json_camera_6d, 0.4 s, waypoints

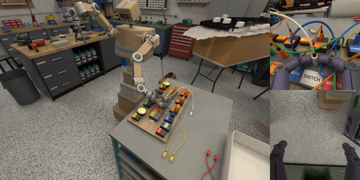R -517 -461 1153, -2 81 59, 81 36 -47, 126, tips 0 -74 146, 0 74 147. L 242 112 946, 87 49 4, -32 63 -71, 7, tips 0 12 130, 0 -11 130. Base. Camera 1551, 0 -80 -60
{"right": {"position": [-0.517, -0.461, 1.153], "rotation": [0.592, -0.466, 0.657, 0.806, 0.359, -0.471], "gripper": 0.126, "thumb": [0.000, -0.074, 0.146], "index": [0.000, 0.074, 0.147]}, "left": {"position": [0.242, 0.112, 0.946], "rotation": [0.369, -0.602, -0.708, -0.322, 0.632, -0.705], "gripper": 0.007, "thumb": [0.000, 0.012, 0.130], "index": [0.000, -0.011, 0.130]}, "base": [0.000, 0.000, 0.000]}

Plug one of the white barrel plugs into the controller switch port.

{"right": {"position": [-0.516, -0.461, 1.151], "rotation": [0.592, -0.466, 0.658, 0.806, 0.359, -0.471], "gripper": 0.126, "thumb": [0.000, -0.074, 0.146], "index": [0.000, 0.074, 0.147]}, "left": {"position": [0.243, 0.113, 0.947], "rotation": [0.361, -0.603, -0.711, -0.321, 0.636, -0.702], "gripper": 0.000, "thumb": [0.000, -0.009, 0.114], "index": [0.000, 0.019, 0.106]}, "base": [0.000, 0.000, 0.000]}
